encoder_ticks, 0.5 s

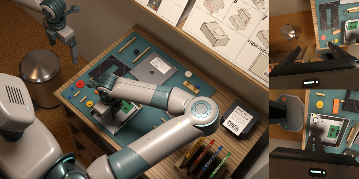R joints 105 23 -102 135 95 -76 20, 387 -61 65, 0 -1 -100, 100 0 0, 10. L joints 108 54 -86 130 -70 97 -102, 436 250 185, -1 0 -100, 0 -100 0, 128. Torso joints 571. Base. Camera -27 -510 1331, 40 32 -86, 67 -74 3
3241,2312,884,3588,3132,1180,2276,10,3277,2666,1067,3532,1254,3150,884,128,571,0,0,2048

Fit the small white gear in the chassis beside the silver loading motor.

3225,2233,879,3549,3113,1197,2319,0,3277,2666,1068,3531,1255,3150,884,128,571,0,0,2048
